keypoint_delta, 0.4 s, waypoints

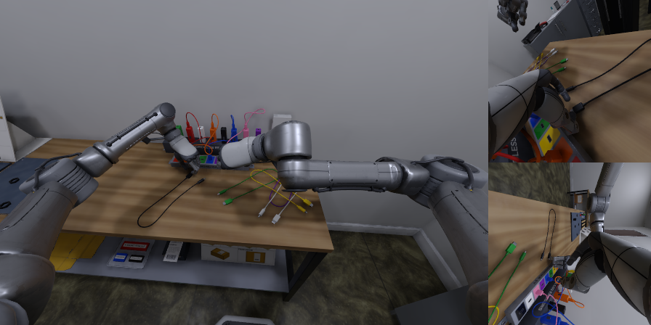R -42 370 414, -20 67 72, -96 0 -27, 15, tips 15 29 134, 17 73 135, 7 47 80, -11 43 71. L -227 531 527, 0 100 0, -85 0 52, 14, tips 16 -29 122, 18 -72 123, 7 -47 80, -11 -43 71. Base. Head 4 42. Camera 557, 0 68 74, 100 0 0

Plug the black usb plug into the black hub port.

R500500500505500502496500499t500499500i499500500m500500500r500500500 L500522500497500502505500497t500500500i500500500m500500500r500500500 B500500500 E500500
